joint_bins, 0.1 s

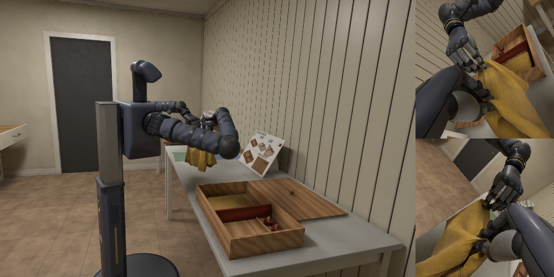R joints 68 60 -54 126 111 -58 -31, 401 -93 316, 12 31 -94, 0 95 31, 0, tips 15 39 125, 21 53 126, 3 49 126, -13 47 122, -27 49 109. L joints 95 56 -86 126 113 -41 -27, 401 42 316, 12 -31 -94, 0 95 -31, 0, tips 16 -40 125, 22 -54 127, 3 -49 127, -13 -47 122, -28 -49 109. Torso joints 723. Base. Camera -375 -1250 605, 55 81 -21, 83 -56 4

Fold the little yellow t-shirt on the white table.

123 128 125 133 122 133 130 0 128 128 128 128 128 128 128 128 128 128 128 128 128 128 128 121 134 126 133 125 132 124 0 128 128 128 128 128 128 128 128 128 128 128 128 128 128 128 128 128 128 128
